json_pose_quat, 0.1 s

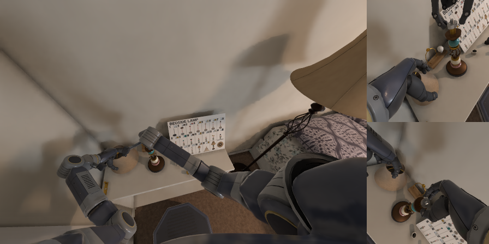R 480 100 296, -1 -1 -100, 93 36 -1, 34, tips 15 22 124, 24 71 125, 6 71 125, -10 41 63, -22 39 56. L 453 271 223, -9 -19 -98, -90 43 0, 64, tips 15 -7 125, 24 -87 126, 6 -86 125, -10 -40 66, -21 -39 60. Base. Camera 108 -16 902, 62 -15 -77, -23 -97 0
{"right": {"position": [0.480, 0.100, 0.296], "rotation": [0.001, -0.567, -0.824, 0.004], "gripper": 0.034, "thumb": [0.015, 0.022, 0.124], "index": [0.024, 0.071, 0.125], "middle": [0.006, 0.071, 0.125], "ring": [-0.010, 0.041, 0.063], "little": [-0.022, 0.039, 0.056]}, "left": {"position": [0.453, 0.271, 0.223], "rotation": [0.088, 0.532, -0.840, 0.058], "gripper": 0.064, "thumb": [0.015, -0.007, 0.125], "index": [0.024, -0.087, 0.126], "middle": [0.006, -0.086, 0.125], "ring": [-0.010, -0.040, 0.066], "little": [-0.021, -0.039, 0.060]}, "base": [0.000, 0.000, 0.000]}

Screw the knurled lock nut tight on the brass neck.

{"right": {"position": [0.481, 0.100, 0.297], "rotation": [0.002, -0.382, -0.924, 0.001], "ring": [-0.010, 0.040, 0.065], "little": [-0.021, 0.039, 0.058]}, "left": {"thumb": [0.015, -0.008, 0.125], "middle": [0.006, -0.087, 0.125]}}
